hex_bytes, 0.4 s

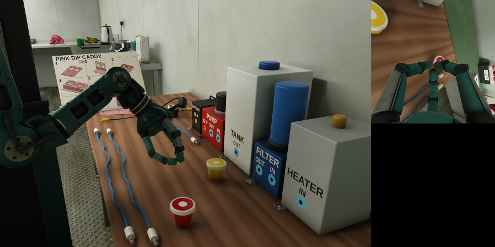R -22 330 652, 53 64 -56, -43 -36 -83, 6, tips 0 -13 150, 9 5 149, -9 5 149. Base. Camera 450, 0 35 94, 100 0 0

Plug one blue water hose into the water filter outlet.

4B1ACF9AF6B56329B2DD880078983A8A686284D76985484D800800800
